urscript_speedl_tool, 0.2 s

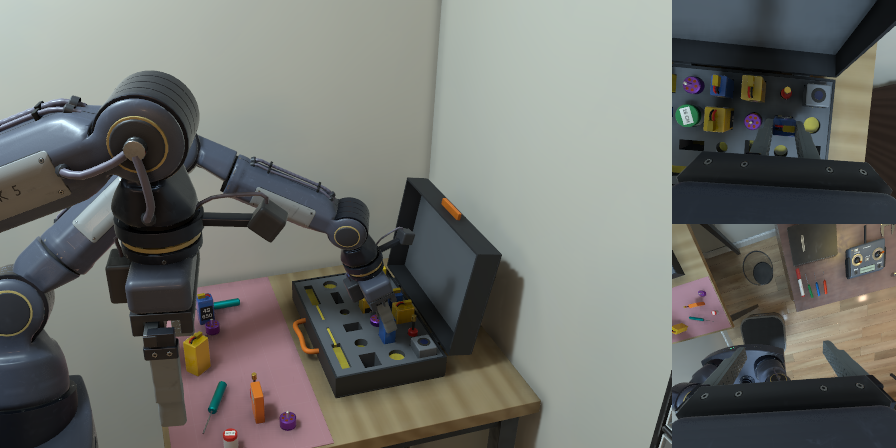R -138 414 505, 0 100 0, 12 0 -99, 110. L 94 781 1082, 32 94 10, 29 0 -96, 30. Base. Camera 1669, 0 47 88, 100 0 0

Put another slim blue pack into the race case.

speedl(in_tool([0.000, 0.000, 0.000, 0.00, 0.00, 0.00]), a=5) # right
rq_move(0) # right
speedl(in_tool([-0.016, -0.001, 0.046, 0.00, 0.00, 0.00]), a=5) # left
rq_move(204) # left
set_base([0.000, 0.000, 0.00])
